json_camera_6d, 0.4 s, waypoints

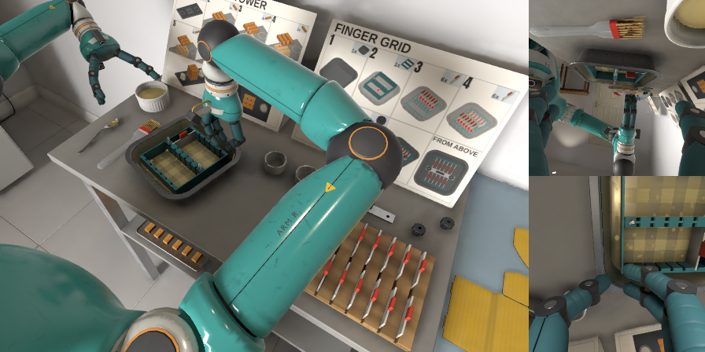R -89 -76 697, -7 60 80, -75 -56 35, 13, tips 0 -15 145, 12 15 147, -12 14 147. L -335 -224 767, 60 80 1, 68 -52 52, 126, tips 0 75 146, 12 -73 146, -12 -73 146. Camera 594, 4 -62 -78
{"right": {"position": [-0.089, -0.076, 0.697], "rotation": [-0.655, 0.575, -0.491, -0.753, -0.558, 0.350], "gripper": 0.013, "thumb": [0.000, -0.015, 0.145], "index": [0.012, 0.015, 0.147], "middle": [-0.012, 0.014, 0.147]}, "left": {"position": [-0.335, -0.224, 0.767], "rotation": [-0.421, 0.305, 0.854, 0.678, -0.520, 0.520], "gripper": 0.126, "thumb": [0.000, 0.075, 0.146], "index": [0.012, -0.073, 0.146], "middle": [-0.012, -0.073, 0.146]}}

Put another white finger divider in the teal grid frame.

{"right": {"position": [0.030, -0.006, 0.652], "rotation": [-0.600, 0.611, -0.516, -0.798, -0.504, 0.331], "gripper": 0.012, "thumb": [0.000, -0.015, 0.145], "index": [0.012, 0.015, 0.147], "middle": [-0.012, 0.015, 0.147]}, "left": {"position": [-0.335, -0.224, 0.767], "rotation": [-0.421, 0.304, 0.854, 0.678, -0.520, 0.520], "gripper": 0.126, "thumb": [0.000, 0.075, 0.146], "index": [0.012, -0.073, 0.146], "middle": [-0.012, -0.073, 0.146]}}
